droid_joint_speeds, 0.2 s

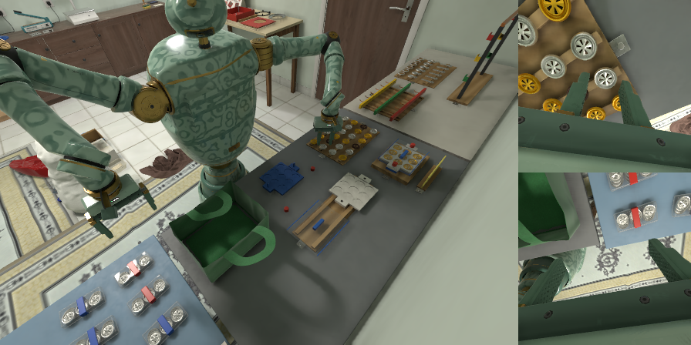R joints 22 132 -30 127 138 -67 30, 310 -456 215, 0 0 -100, 0 -100 0, 110. L joints 99 72 -114 124 99 -83 33, 380 328 41, 0 0 -100, -71 -71 0, 40. Torso joints 292. Base. Camera 811 -423 741, -53 44 -73, 68 73 -6

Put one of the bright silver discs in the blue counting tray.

[0.00, 0.00, 0.00, 0.00, 0.00, 0.00, 0.00, 0.00, -0.14, -0.04, -0.03, -0.05, -0.17, 0.14, -0.01, 0.63, 0.000, 0.000, 0.000, 0.00]
